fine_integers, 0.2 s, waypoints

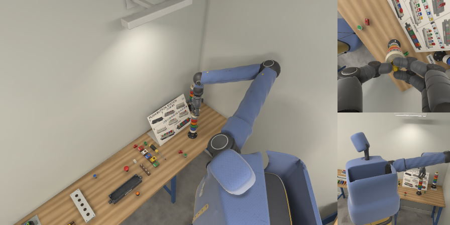R 243 -797 1112, 1 0 -100, 29 -96 0, 0, tips 0 -14 158, 15 8 160, -15 10 160. Base. Camera 220 346 2386, 14 -65 -75, -98 -19 -1
24301,-79705,111216,31049,4637,116,41,0,-1388,15829,1517,775,15984,-1517,1032,15950,0,0,0

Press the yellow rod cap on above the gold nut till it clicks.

24316,-79720,110974,31042,4639,126,27,0,-1273,15757,1517,717,15934,-1517,936,15902,-10,-4,-1
